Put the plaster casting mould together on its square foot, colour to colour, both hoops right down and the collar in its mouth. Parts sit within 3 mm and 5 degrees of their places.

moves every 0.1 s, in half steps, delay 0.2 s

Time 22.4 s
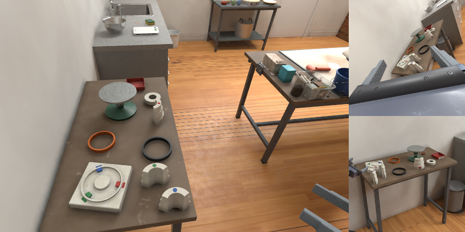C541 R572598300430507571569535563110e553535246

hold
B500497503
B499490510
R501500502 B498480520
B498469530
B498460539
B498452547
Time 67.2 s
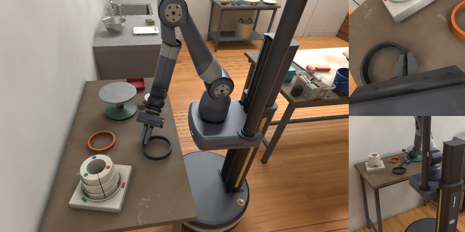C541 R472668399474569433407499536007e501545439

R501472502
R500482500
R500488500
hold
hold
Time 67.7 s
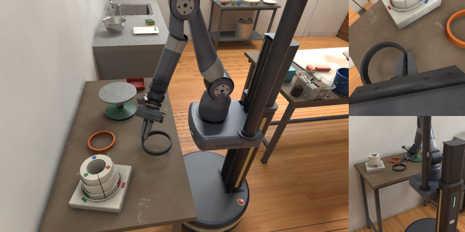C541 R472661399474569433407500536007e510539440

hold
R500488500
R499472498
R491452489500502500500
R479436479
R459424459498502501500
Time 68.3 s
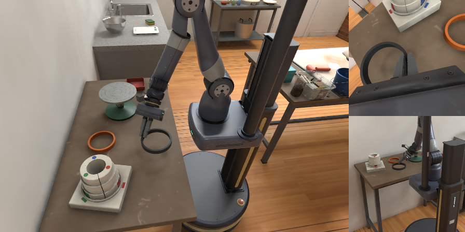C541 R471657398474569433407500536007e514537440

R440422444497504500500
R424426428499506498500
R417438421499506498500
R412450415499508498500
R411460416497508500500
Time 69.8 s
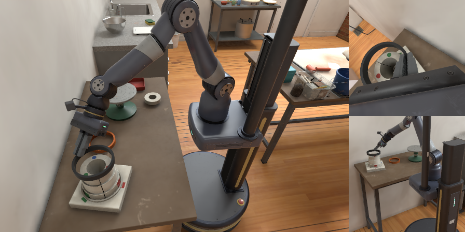C541 R426635356467569436411500546007e507544422

hold
hold
hold
R501498504
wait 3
R501504502
R500512503
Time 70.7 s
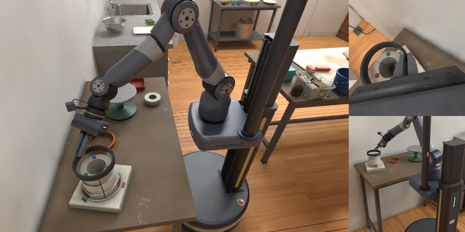C541 R426636356467569436411500546007e507544422

R498518504499500498500
R498518504497500497500
R500520503
R501524504500500497500
R501526504
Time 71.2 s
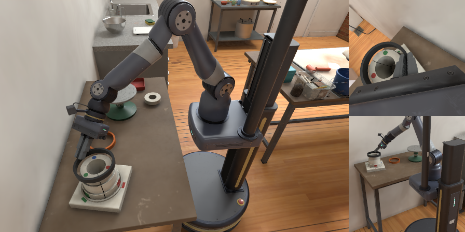C541 R425640356468569435411502546007e504546421

R500524503499500498500
R501518502
R501510502
hold
hold
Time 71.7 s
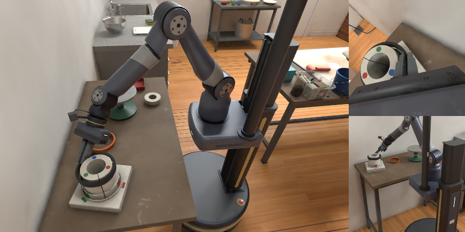C541 R425647356469569435411504546007e501549420

hold
R500498503500500500510
R498498504500500500506
hold
hold
hold
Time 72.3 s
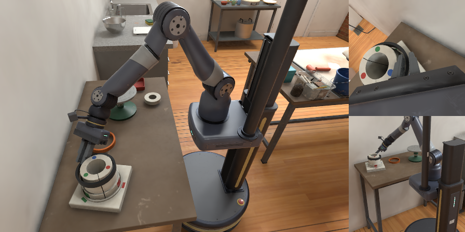C541 R424647357469569435411503546013e500549420

hold
R501490502501500502500
R501482502501500504500
R500476503501500504500
R497476505501500504500
R487482509503500503500
R479494513501500502500
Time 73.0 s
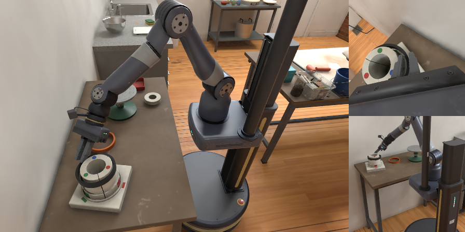C541 R424643357467569436411501546013e502548420

R479506513
R487514509
R497518505
R506518500
R510512496
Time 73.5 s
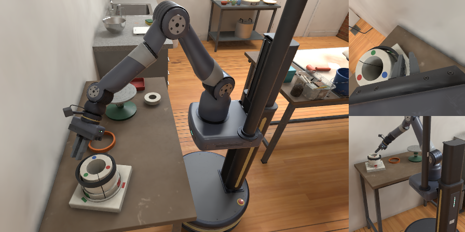C541 R420645359466569436411500546013e500549421

R512504495
R511498498
R510498499
R504494502
R498488504
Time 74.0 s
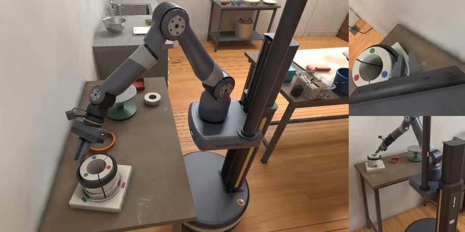C541 R421646358466569436412499547012e500549420

R498472504
R501460502
R507462499504500499500
R513472497512500495540
R523486490521500487540
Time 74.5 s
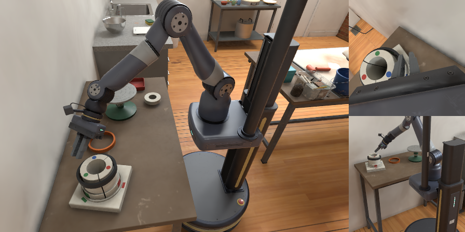C541 R421640359466570437411499547013e502547422

R531498486531500484540
R541504483543500479540
R546504483550500475540
R546504486551500474540
R543502489546502476540
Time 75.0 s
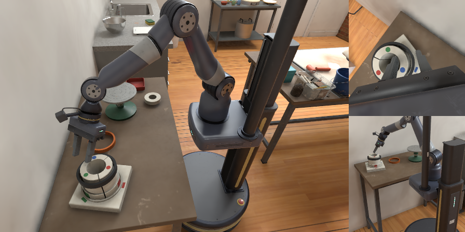C541 R429639355478589459411500546048e506546417

R535502491537502481540
R530500492531500484539
R523500496524500487500
R517500498516500491500
R510504499509500495500
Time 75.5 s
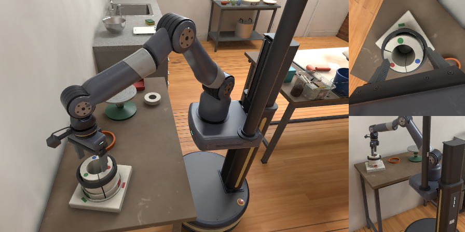C541 R438639351496600495412499547093e504553405

R506506500
hold
R501500502
hold
hold
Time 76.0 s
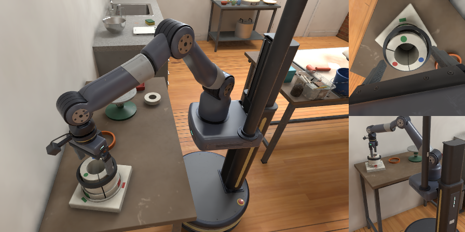C541 R440640351500600501412500548110e503556402

R501506502
R501516502
R501524502
R501524502
R503522503
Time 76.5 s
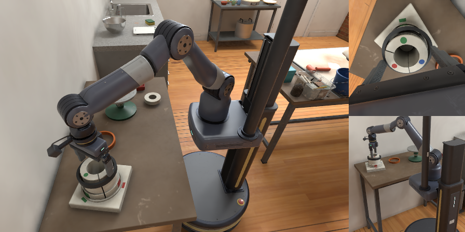C541 R440644351500600500412500547110e502557401

R501524504
R498528504
R498530504
hold
hold
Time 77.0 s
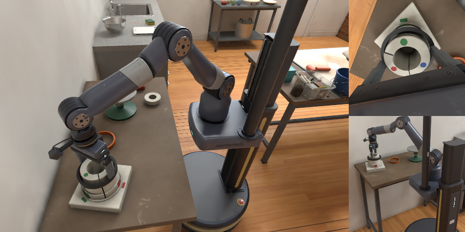C541 R440645350502600498412503547110e501558401

R498528504
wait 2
R498534504
R500540506
R500546506508500509500
R500550506
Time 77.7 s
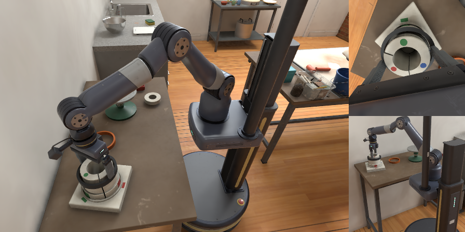C541 R440646350504600497412505547110e500559401

R500552506
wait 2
R500540506
R501526504
R501500504
R498474504
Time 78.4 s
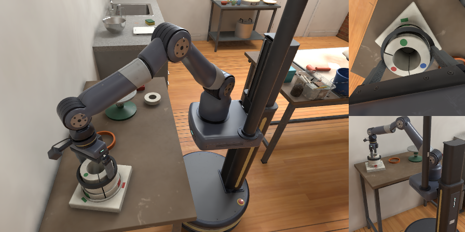C541 R440646350504600497412505547110e500559401

R498454504
R495446507502500506460
R476456515501500504460
R454464527500500503460
R435476538500500500460
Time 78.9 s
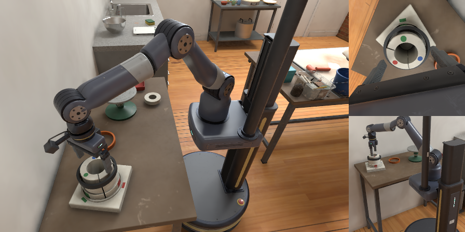C541 R439637351500600501412500547104e503556402

R426488540500500500460
R434500537500500500460
R450510528500500500460
R470522518500500500460
R491534508500500500460
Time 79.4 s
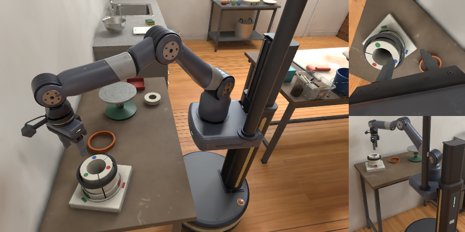C541 R422633361500600501412500547059e494562405

R503544503498500501467
R506550500
R506544500
R506536500
R504522502
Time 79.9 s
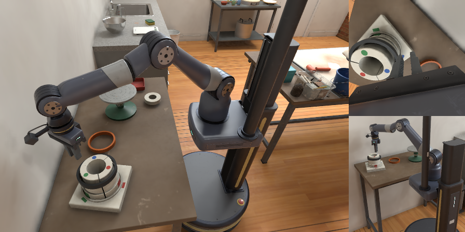C541 R420644362500600500412500547014e491566405

R504512502
R503504500
hold
hold
hold
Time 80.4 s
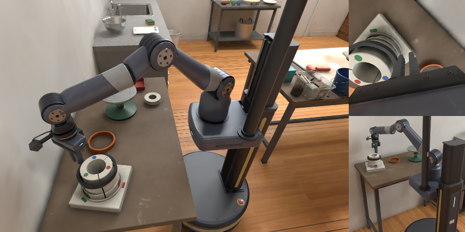C541 R420649361500600500412500547013e490567404

R504498502
R508498501
R510498499
R511496498
R510496496
R509498498
hold
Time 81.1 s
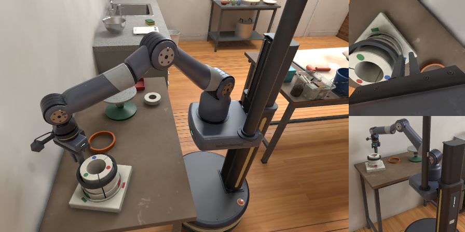C541 R422649361500600500412500547013e491566404

hold
R500492503
R495480504
R495460504
R498442504
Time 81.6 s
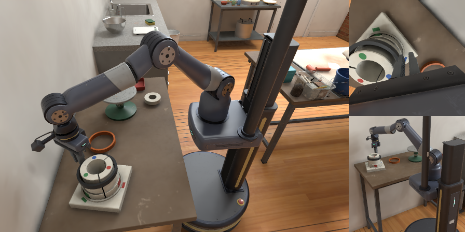C541 R422648360500600500412500547013e491566404

R501438504
R504444502500500500540
R516460494500500500540
R531474486500500500540
R554490477500500500540
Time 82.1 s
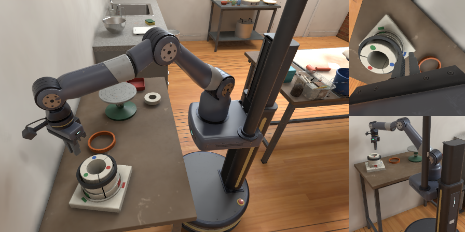C541 R422635361500600500412500547013e493563405

R569504469500500500540
R569516469500500500540
R557524474500500500540
R535528485500500500540
R519526494500500500540
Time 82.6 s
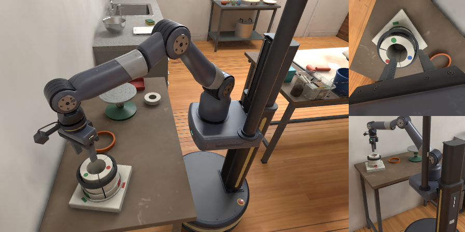C541 R435634353500600501412499547058e501557403

R506520500500500500534
R503512500
R501504502
hold
hold
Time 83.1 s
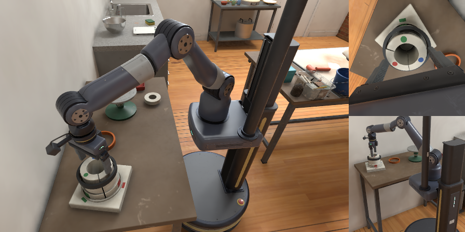C541 R440640351500600501412499547103e503556402

hold
R500506500
R499514498
R496518498
R496516498
R496508501
